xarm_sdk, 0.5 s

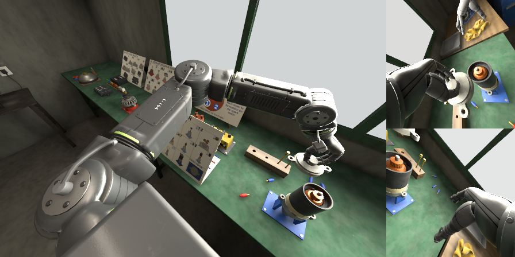R 453 -362 271, 0 0 -100, 98 17 0, 81, tips 13 -10 103, 20 89 105, 6 89 105, -8 34 55, -18 33 50. L 518 -99 312, 0 1 -100, -48 88 0, 20, tips 12 -23 104, 19 -56 105, 4 -55 105, -8 -36 47, -18 -35 43. Base. Camera 117 50 665, 55 45 -70, 64 -77 0
right.set_servo_cartesian([452.7, -361.6, 271.5, 179.8, 0.1, 100.0])
right.set_gripper_position(850)
right.move_thumb(12.8, -9.8, 103.5)
right.move_index(19.6, 88.6, 104.5)
right.move_middle(5.7, 88.8, 104.9)
right.move_ring(-8.2, 33.6, 55.3)
right.move_little(-17.9, 33.3, 49.6)
left.set_servo_cartesian([518.4, -98.5, 312.2, 179.8, 0.3, -151.6])
left.set_gripper_position(209)
left.move_thumb(11.5, -23.3, 104.0)
left.move_index(18.7, -55.9, 105.1)
left.move_middle(3.9, -55.5, 105.3)
left.move_ring(-8.2, -36.3, 46.9)
left.move_little(-18.2, -34.9, 42.9)
base.move(0.0, 0.0, 0.0)

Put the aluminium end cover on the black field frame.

right.set_servo_cartesian([452.7, -361.7, 271.5, 179.8, 0.1, 100.0])
right.move_thumb(12.1, -10.1, 103.3)
right.move_index(19.2, 88.1, 104.4)
right.move_middle(5.8, 88.8, 104.9)
right.move_little(-17.4, 33.4, 49.0)
left.set_servo_cartesian([479.5, -162.2, 289.5, 179.9, 0.1, -169.7])
left.set_gripper_position(50)
left.move_thumb(14.6, -51.4, 92.0)
left.move_index(17.2, -39.8, 99.2)
left.move_middle(4.2, -40.2, 98.7)
left.move_ring(-8.3, -36.0, 47.0)
left.move_little(-17.9, -35.0, 42.9)
base.move(-0.1, 0.0, 0.0)
